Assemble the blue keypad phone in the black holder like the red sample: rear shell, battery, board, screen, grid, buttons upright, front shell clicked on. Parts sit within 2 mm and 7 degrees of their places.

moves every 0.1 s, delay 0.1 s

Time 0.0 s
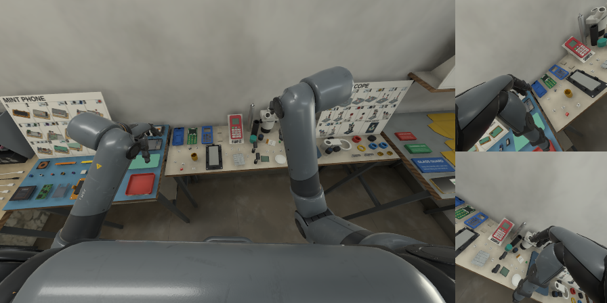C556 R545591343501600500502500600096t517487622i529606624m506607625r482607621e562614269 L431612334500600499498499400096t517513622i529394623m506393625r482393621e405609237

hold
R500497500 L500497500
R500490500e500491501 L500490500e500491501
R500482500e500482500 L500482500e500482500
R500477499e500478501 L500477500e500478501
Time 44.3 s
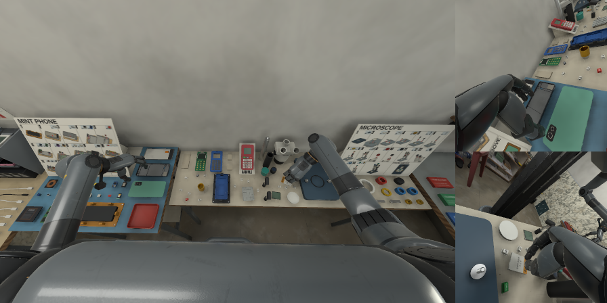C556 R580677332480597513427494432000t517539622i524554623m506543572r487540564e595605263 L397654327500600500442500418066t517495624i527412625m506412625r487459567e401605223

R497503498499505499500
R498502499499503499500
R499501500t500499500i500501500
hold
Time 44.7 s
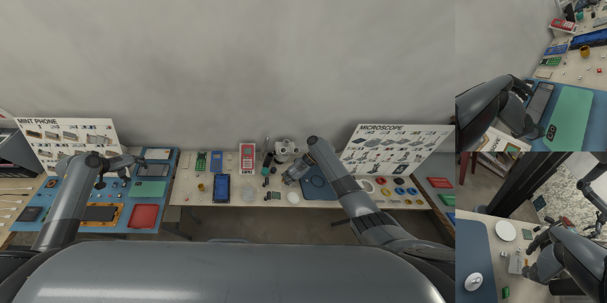C556 R578679331483598512422494437014t517525623i525567625m506544575r487540566e595606261 L397654327500600500442500418066t517495624i527412625m506412625r487459567e401605224

hold
hold
R500500500
R500502501
R500504502
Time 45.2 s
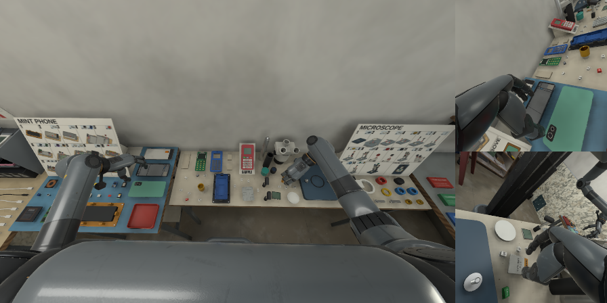C556 R578679331483598512422494438015t517525623i525567625m506544575r487540566e594606261 L397654327500600500442500418066t517495624i527412625m506412625r487459567e401605223

R500506501
R500506500
R500505500
R501505500
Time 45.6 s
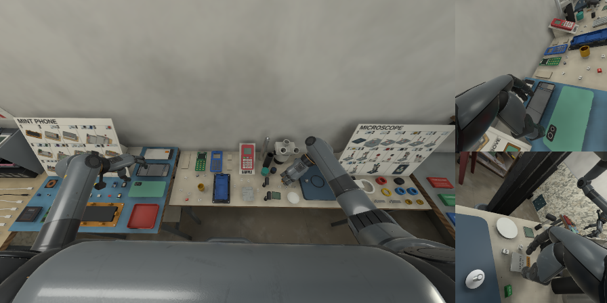C556 R578681332483598512422494438015t517525623i525567625m506544575r487540566e594606262 L397654327500600500442500418066t517495624i527412625m506412625r487459567e401605223

R500506500
R500506500
R500500500
Rt500499501
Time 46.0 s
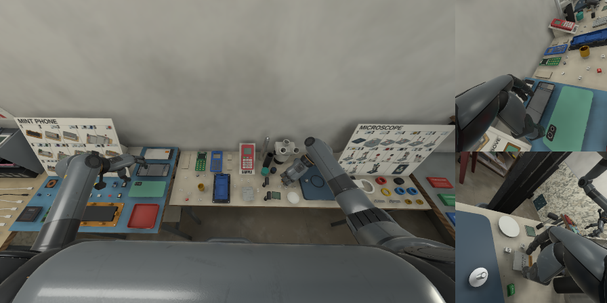C556 R579682332483598513422495438014t517526623i525567625m506544575r487540566e593606264 L398654327500600500442500418066t517495624i527412625m506412625r487459567e402605224

R500500500
hold
Rt500499500
hold
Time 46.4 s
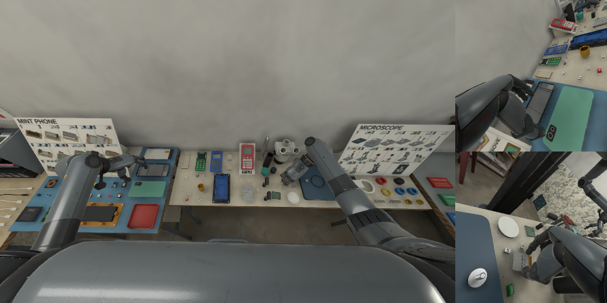C556 R578682332483598512422494438014t517525624i525567625m506544575r487540566e593606263 L397654327500600500442500418066t517495624i527412625m506412625r487459567e401605223

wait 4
Rt501503500i500496500
Rt500509500i499491500
Rt500502500i500498500
Rt501505499i500495498m500500498r500500499
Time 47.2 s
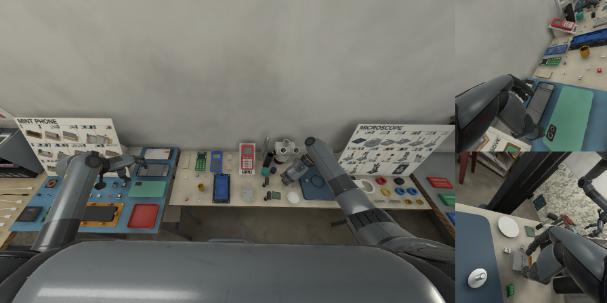C556 R578682332483598512422494438011t517528624i525565625m506544575r487540566e593606263 L397654327500600500442500418066t517495624i527412625m506412625r487459567e402605223

Rt501506498i500494497m500500497r500500497
hold
Rm500500497r500500497
Rm500500497r500500497
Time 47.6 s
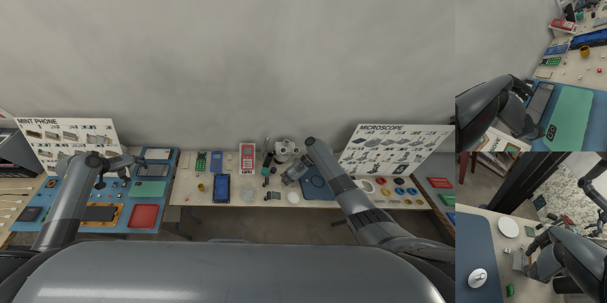C556 R578682332483598512422494438009t516528623i525563624m506544573r487540564e593606263 L397654327500600500442500418066t517495624i527412625m506412625r487459567e402605223

Ri500496499m500500497
R500501500500501500500m500500497r500500497
R500500501500504500500
R500500502500508500500m500500497r500501498
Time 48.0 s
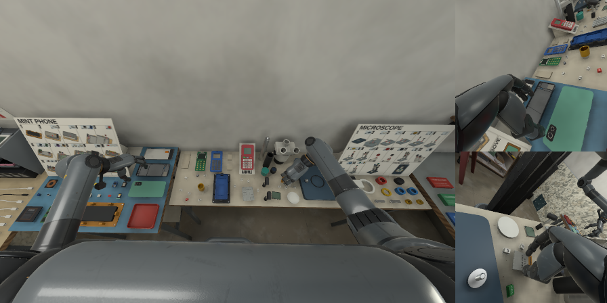C556 R578682332483598512422494438009t516529623i525563624m506544570r487540561e593606263 L397654327500600500442500418066t517495624i527412625m506412625r487459567e402605223

R499500505500512500500
R499500506500514500500t501504499i500496499r500501499
R498500506501516500500m500500498r500501498
R499500506501518500500t500502500
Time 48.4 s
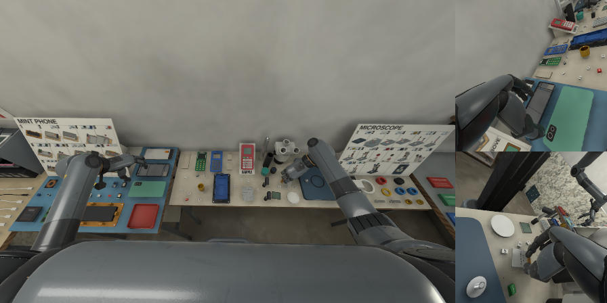C556 R578682333485598514414494449002t517534622i525559623m506544566r487541559e593607260 L397654327500600500442500418066t517495624i527412625m506412625r487459567e401605223

R501500498500495500500t499499502i500502502m500500509r500499508
Rt499499502i500502502
R501500499499494500500t499501501i500501502
Rt500501500i500501500
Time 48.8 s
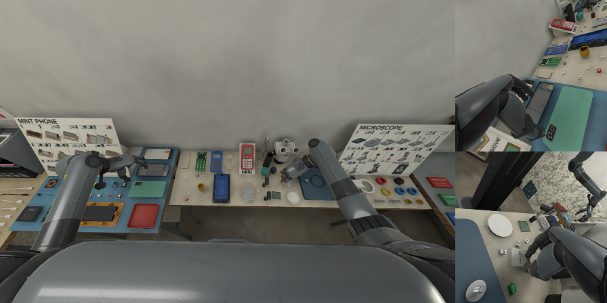C556 R578682334485598516412494454000t517534623i525559624m506544572r487540564e593607260 L397654327500600500442500418066t517495624i527412625m506412625r487459567e401605224

Rt501505499i500496499m500500499r500500499
Rt501508498i499493498m500500497r500500497
R500501500500501500500
R500501501500503500500t500504499i500497499m500500497r500500497
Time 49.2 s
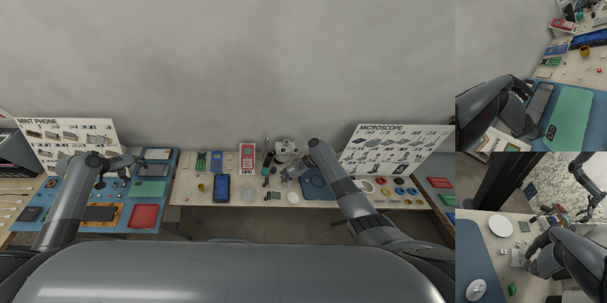C556 R578682334485598514412494453000t517538623i524555624m506544574r487541565e593607261 L397654327500600500442500418066t517495624i527412625m506412625r487459567e402605224

R500501502500506500500t500499500i500501500m500500497r500500497
R500501503500510500500t500499500m500500497
R500501504501513500500t500496501i500504502m500500504r500500504
R500501505501516500500
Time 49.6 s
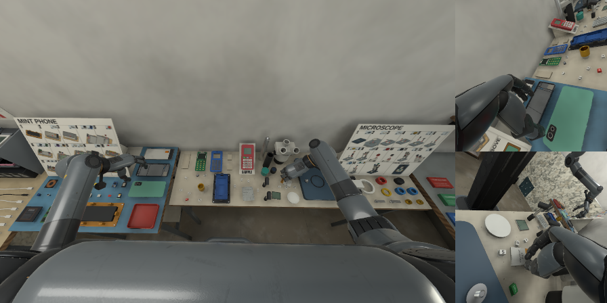C556 R578682335487598515408494462000t517540622i524553623m506544570r487541561e593608259 L397654327500600500442500418066t517495624i527412625m506412625r487459567e402605223

R500501505500518500500t500497501i500505502
R500502506500519500500i501505502m500500502r500500502
R500502506500519500500
R499501505500519500500i500504502
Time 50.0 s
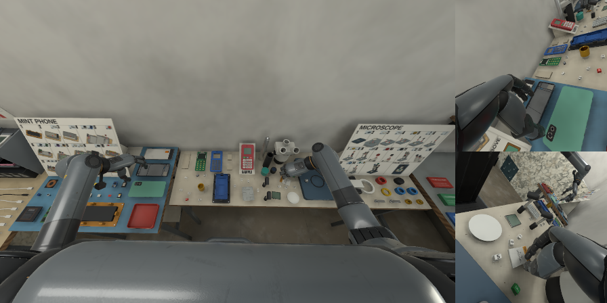C556 R579682337491598519401494486000t517537623i524556624m506544575r487541566e592610253 L397654327500600500442500418066t517495624i527412625m506412625r487459567e402605224

R499501505500517500500
R499502504501514500500i500503501
R500502503501510500500
R500502502500506499500i500502500
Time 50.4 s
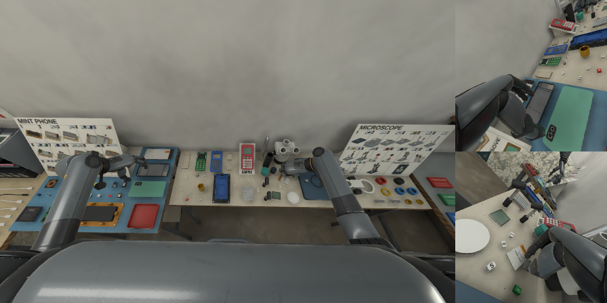C556 R578682339496598520401493511000t517536623i524558626m506544575r487540567e590612247 L397654327500600500442500418066t517495624i527412625m506412625r487459567e402605224

R500502501500503499500
Ri500501500
Ri500501500
R501502500500500500500
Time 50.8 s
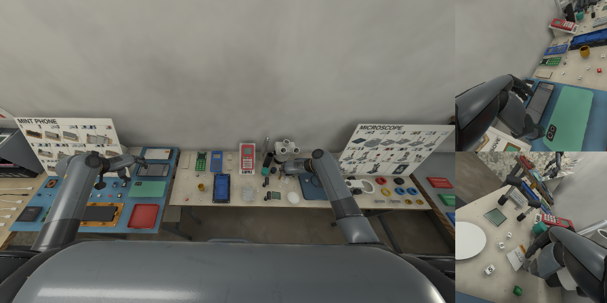C556 R578682340497598521402494517000t517536623i525558625m506544575r487540567e589613246 L397654327500600500442500418066t517495624i527412625m506412625r487459567e402605224

R500498500i500499500
R500492500i500499500
R501485499
R501480495i500499499
R500479491
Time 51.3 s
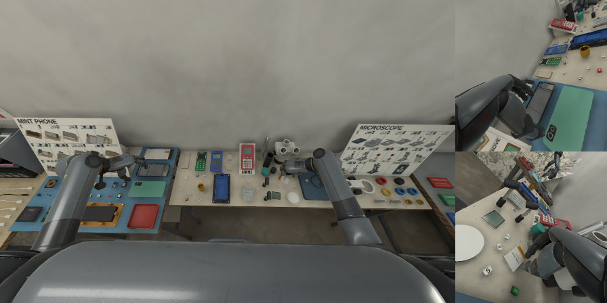C556 R578678339498598521402494517000t517536623i524558625m506544575r487540567e590612244 L397654327500600500442500418066t517495624i527412625m506412625r487459567e401605223

R500481489
R500485489
R500492494
hold
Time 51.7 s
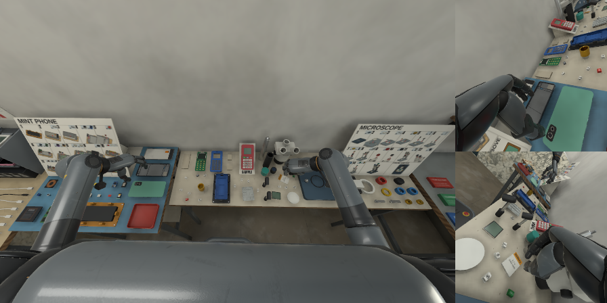C556 R578670335498598521402494517000t517536623i524557624m506544575r487540567e592612238 L397654327500600500442500418066t517495624i527412625m506412625r487459567e401605224

hold
hold
R500497500
R500493500
